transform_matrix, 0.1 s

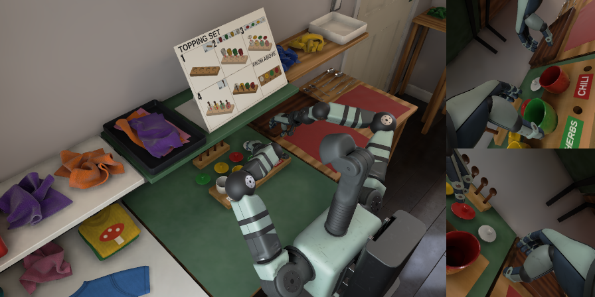R 554 -318 114, 20 0 -98, 98 0 20, 44, tips 12 11 105, 18 68 105, 3 68 105, -11 69 102. L 520 -152 95, 23 -12 -97, -86 44 -26, 74, tips 13 4 105, 18 -84 106, 3 -83 105, -11 -84 103. Base. Camera -198 677 1165, 54 -49 -69, -68 -74 -1
right matrix: 0.002 0.979 0.203 0.554 1.000 -0.003 0.005 -0.318 0.005 0.203 -0.979 0.114; gripper: 0.044; thumb: 0.012 0.011 0.105; index: 0.018 0.068 0.105; middle: 0.003 0.068 0.105; ring: -0.011 0.069 0.102
left matrix: -0.454 -0.861 0.228 0.520 -0.891 0.439 -0.116 -0.152 0.000 -0.256 -0.967 0.095; gripper: 0.074; thumb: 0.013 0.004 0.105; index: 0.018 -0.084 0.106; middle: 0.003 -0.083 0.105; ring: -0.011 -0.084 0.103
base: 0.000 0.000 0.000

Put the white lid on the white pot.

right matrix: -0.003 0.979 0.202 0.562 1.000 0.002 0.006 -0.312 0.006 0.202 -0.979 0.108; gripper: 0.045; thumb: 0.013 0.011 0.104; middle: 0.003 0.067 0.105; ring: -0.011 0.068 0.102
left matrix: -0.438 -0.869 0.230 0.515 -0.899 0.424 -0.111 -0.140 -0.001 -0.255 -0.967 0.110; gripper: 0.073; thumb: 0.013 0.001 0.105; index: 0.018 -0.081 0.106; middle: 0.003 -0.082 0.105; ring: -0.011 -0.081 0.103
